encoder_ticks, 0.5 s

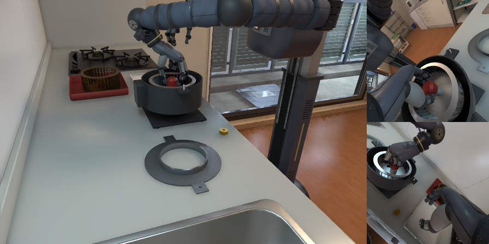R joints 118 50 -107 139 -112 72 -97, 417 -125 206, 0 0 -100, 98 21 0, 46, tips 15 16 124, 24 77 125, 7 77 125, -10 40 66, -22 39 60. L joints 94 11 -104 62 118 -113 -150, 520 98 124, 0 -1 -100, 93 -37 0, 29, tips 15 -24 124, 24 -69 125, 6 -68 126, -10 -43 56, -22 -42 51. Torso joints 695. Base. Camera 785 979 454, -29 -83 -47, -95 32 2
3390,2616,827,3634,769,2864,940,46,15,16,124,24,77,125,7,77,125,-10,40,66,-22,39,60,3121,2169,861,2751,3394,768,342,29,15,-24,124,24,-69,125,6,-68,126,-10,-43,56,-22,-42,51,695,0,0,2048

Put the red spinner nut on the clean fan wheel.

3389,2615,826,3634,768,2864,940,46,15,16,124,24,78,125,7,77,125,-10,40,66,-21,39,59,3109,2192,883,2735,3436,790,462,37,15,-20,124,24,-73,125,6,-73,126,-10,-42,56,-21,-42,51,695,0,0,2048
